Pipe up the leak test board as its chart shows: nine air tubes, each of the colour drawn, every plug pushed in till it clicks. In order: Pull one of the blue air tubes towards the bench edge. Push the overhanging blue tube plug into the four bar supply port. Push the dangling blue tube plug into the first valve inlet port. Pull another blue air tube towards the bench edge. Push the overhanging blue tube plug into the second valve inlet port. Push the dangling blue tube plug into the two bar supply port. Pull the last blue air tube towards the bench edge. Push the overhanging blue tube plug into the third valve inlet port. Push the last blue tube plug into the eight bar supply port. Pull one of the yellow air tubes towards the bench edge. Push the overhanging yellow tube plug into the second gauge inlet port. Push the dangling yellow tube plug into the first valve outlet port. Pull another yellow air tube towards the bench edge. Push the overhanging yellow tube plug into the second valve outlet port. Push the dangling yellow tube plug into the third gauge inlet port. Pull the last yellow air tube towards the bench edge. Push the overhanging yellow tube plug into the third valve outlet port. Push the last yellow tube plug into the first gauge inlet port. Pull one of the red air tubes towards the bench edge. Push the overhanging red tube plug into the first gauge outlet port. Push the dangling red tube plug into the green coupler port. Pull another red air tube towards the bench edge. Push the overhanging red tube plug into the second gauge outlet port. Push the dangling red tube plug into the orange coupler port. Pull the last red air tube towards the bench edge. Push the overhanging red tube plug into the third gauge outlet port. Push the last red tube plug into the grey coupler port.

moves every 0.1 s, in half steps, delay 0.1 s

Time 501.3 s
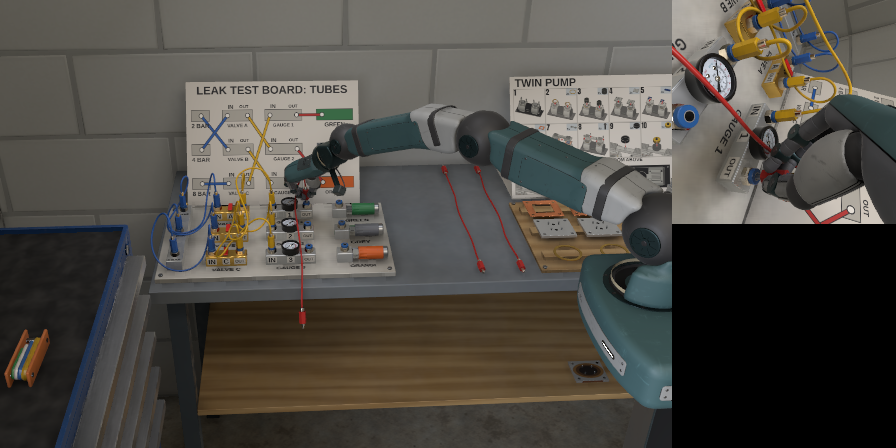C531 R482729668509586550402500519003t515537624i523552625m507559626e565653580

R504510502i497488494
R504512502
R503514504m500484492
R504516502
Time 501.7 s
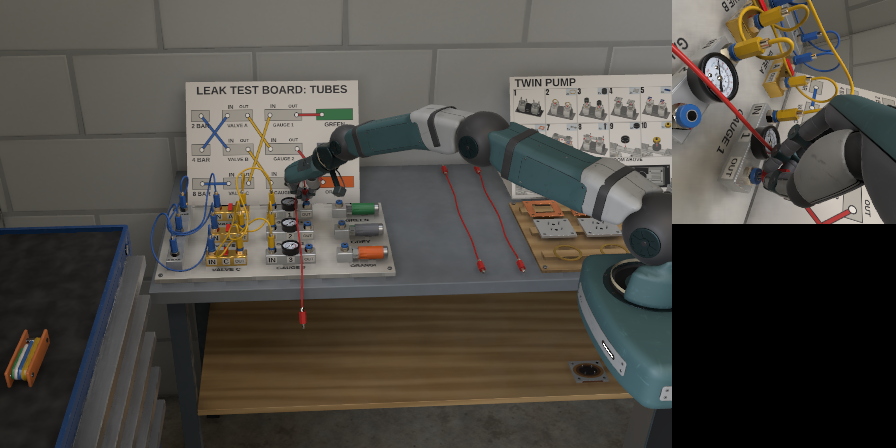C531 R482730668509586550402500519001t515540624i523551625m504559626e565653580

R504520502
R504524502
R505528503
R505530503
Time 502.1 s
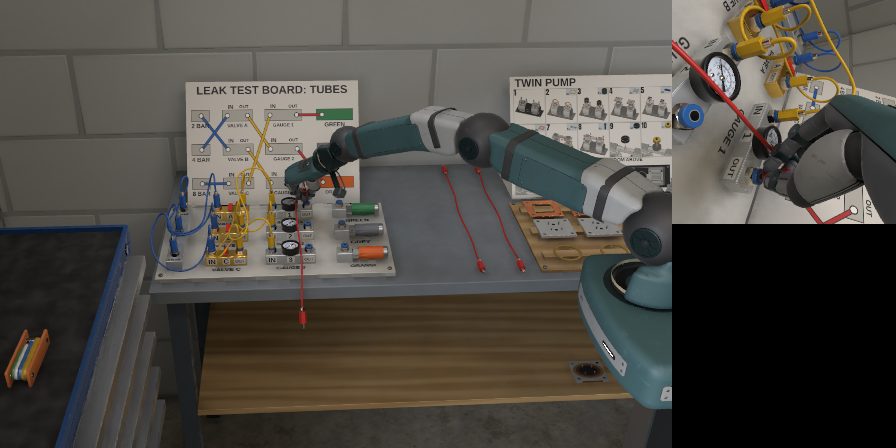C531 R482730667509586550402499519000t515540623i523552625m504559626e565654580

R505530503
R505530503
hold
hold
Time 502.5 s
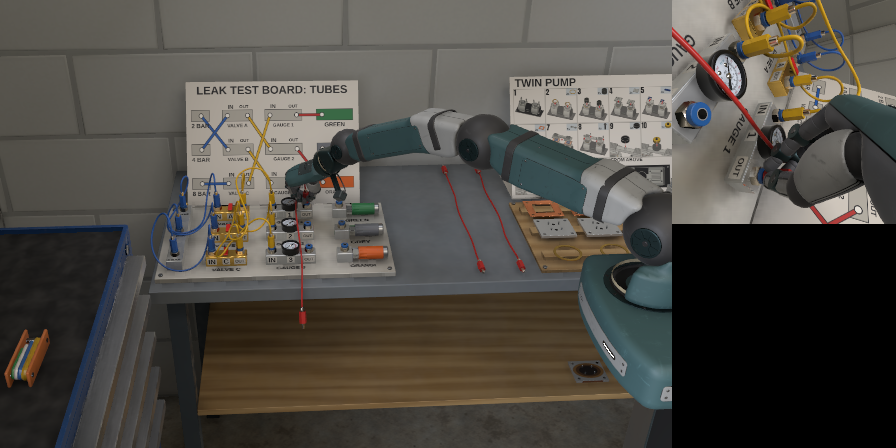C531 R482732667509586550402499519000t516540623i523552625m503559626e565655581

R499502502500500500500
hold
R498504504
hold
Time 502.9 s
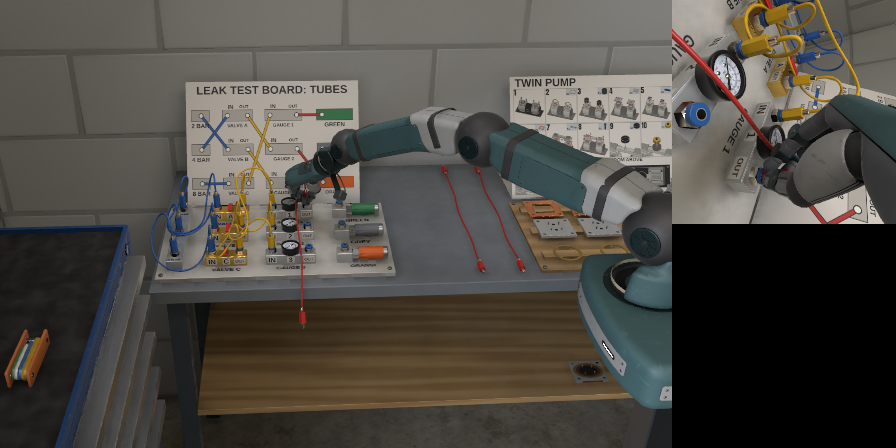C531 R482732667509586550402499519000t516540623i523552625m504559626e565654581

R500500500
hold
hold
hold
